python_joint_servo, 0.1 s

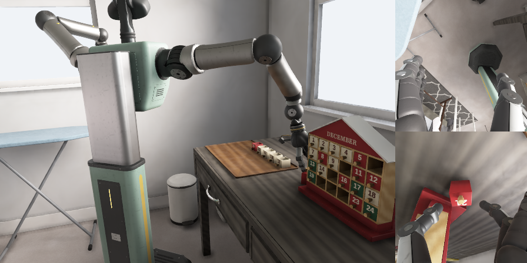R joints 51 102 -90 94 -54 -10 98, 230 -716 862, -7 -25 -97, 97 -24 -1, 66, tips 0 -43 145, 23 103 129, 0 41 146, -23 103 129. L joints 8 132 0 125 -70 39 -141, 359 430 1197, 0 0 -100, 0 -100 0, 126, tips 0 76 145, 23 -74 147, 0 -74 147, -23 -74 147. Torso joints 795. Base. Camera -940 -756 1303, 88 41 -24, 40 -91 -5
right.servo_j([0.885, 1.786, -1.565, 1.648, -0.935, -0.171, 1.705])
right.gripper.move(0.066)
right.move_thumb(0.000, -0.043, 0.145)
right.move_index(0.023, 0.103, 0.129)
right.move_middle(0.000, 0.041, 0.146)
right.move_ring(-0.023, 0.103, 0.129)
left.servo_j([0.137, 2.307, 0.004, 2.178, -1.224, 0.678, -2.462])
left.gripper.move(0.126)
left.move_thumb(0.000, 0.076, 0.145)
left.move_index(0.023, -0.074, 0.147)
left.move_middle(0.000, -0.074, 0.147)
left.move_ring(-0.023, -0.074, 0.147)
torso.move(0.795)
base.move(0.000, 0.000, 0.000)

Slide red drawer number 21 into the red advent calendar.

right.servo_j([0.867, 1.763, -1.595, 1.620, -0.883, -0.170, 1.709])
right.gripper.move(0.067)
right.move_middle(0.000, 0.042, 0.146)
